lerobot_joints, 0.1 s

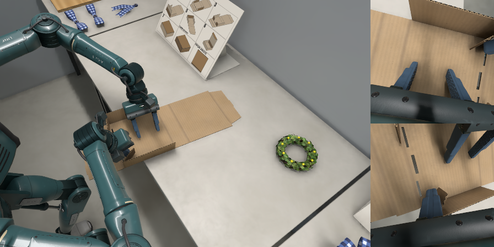R joints 71 37 -82 127 -125 86 1, 401 -70 888, 36 16 -92, 93 -10 35, 0. L joints 90 20 -105 79 -69 56 -45, 503 -14 868, -5 -43 -90, -99 11 0, 60. Torso joints 358. Base. Camera 338 -531 1616, 31 51 -80, 86 -52 1
{"right_j1.pos": 70.7, "right_j2.pos": 37.3, "right_j3.pos": -81.6, "right_j4.pos": 126.8, "right_j5.pos": -125.1, "right_j6.pos": 85.7, "right_j7.pos": 1.2, "right_grip.pos": 0, "left_j1.pos": 90.1, "left_j2.pos": 19.6, "left_j3.pos": -104.6, "left_j4.pos": 79.2, "left_j5.pos": -68.8, "left_j6.pos": 56.4, "left_j7.pos": -44.9, "left_grip.pos": 54, "t1.pos": 357.6, "forward.pos": 0.0, "left.pos": 0.0, "turn_left.pos": 0.0}

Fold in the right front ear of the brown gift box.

{"right_j1.pos": 71.1, "right_j2.pos": 37.5, "right_j3.pos": -82.2, "right_j4.pos": 126.0, "right_j5.pos": -126.2, "right_j6.pos": 86.2, "right_j7.pos": 0.6, "right_grip.pos": 0, "left_j1.pos": 89.6, "left_j2.pos": 19.3, "left_j3.pos": -105.0, "left_j4.pos": 78.7, "left_j5.pos": -69.1, "left_j6.pos": 56.3, "left_j7.pos": -45.0, "left_grip.pos": 54, "t1.pos": 357.1, "forward.pos": 0.0, "left.pos": 0.0, "turn_left.pos": 0.0}
